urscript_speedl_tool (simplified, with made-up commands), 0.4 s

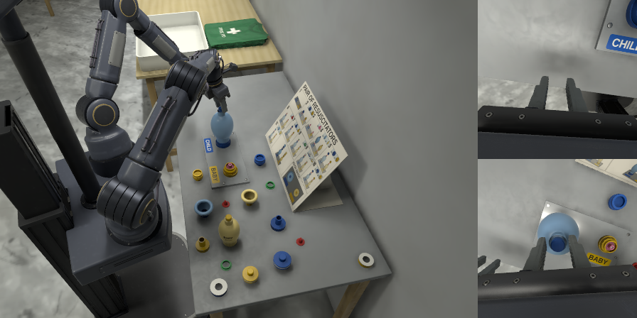R -77 824 1081, 16 98 11, 58 0 -81, 34. L -236 917 1192, 0 100 0, 27 0 -96, 27. Base. Camera 1749, -1 72 70, 100 1 0

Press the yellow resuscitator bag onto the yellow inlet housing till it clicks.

right: speedl(in_tool([0.007, 0.013, -0.074, 0.00, 0.00, 0.00]), a=5)
right: rq_move(176)
left: speedl(in_tool([0.000, 0.000, 0.000, 0.00, 0.00, 0.00]), a=5)
left: rq_move(193)
set_base([0.000, 0.000, 0.000])
